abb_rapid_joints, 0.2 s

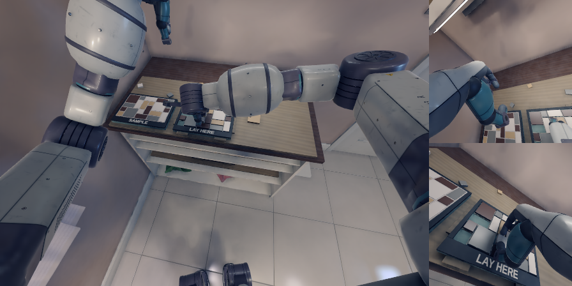R joints 102 31 -99 107 37 -87 106, 713 -36 39, 0 0 -100, 93 -38 0, 10, tips 24 36 133, 26 77 136, 8 56 79. L joints 85 13 -32 95 23 -107 34, 837 48 336, 0 0 -100, -100 0 0, 33, tips 23 -22 138, 24 -95 140, 9 -54 93. Torso joints 451. Base. Camera 200 -11 614, 54 -9 -84, -16 -99 0
T_ROB_R: MoveAbsJ [101.9,30.8,-99.4,107.2,37.1,-87.4,106.0], vmax, fine, tool0;
T_ROB_R: g_MoveTo 10.1;
T_ROB_R: Set_thumb [23.8,35.9,133.5];
T_ROB_R: Set_index [26.2,77.2,135.9];
T_ROB_R: Set_middle [8.4,55.6,79.3];
T_ROB_L: MoveAbsJ [85.2,12.6,-31.7,95.3,22.8,-107.3,33.8], vmax, fine, tool0;
T_ROB_L: g_MoveTo 32.6;
T_ROB_L: Set_thumb [23.3,-21.5,138.4];
T_ROB_L: Set_index [23.9,-94.7,139.7];
T_ROB_L: Set_middle [8.6,-54.3,92.9];
Set_torso [451.0];
Set_base [0.0,0.0,0.0];

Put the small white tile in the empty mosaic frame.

T_ROB_R: MoveAbsJ [101.6,30.7,-99.5,107.0,36.7,-87.2,106.1], vmax, fine, tool0;
T_ROB_R: g_MoveTo 7.0;
T_ROB_R: Set_thumb [23.8,36.4,133.0];
T_ROB_R: Set_index [26.2,76.7,135.4];
T_ROB_R: Set_middle [8.4,55.6,79.2];
T_ROB_L: g_MoveTo 32.8;
T_ROB_L: Set_thumb [23.1,-21.6,138.2];
T_ROB_L: Set_index [24.0,-94.3,139.7];
T_ROB_L: Set_middle [8.6,-54.3,93.0];
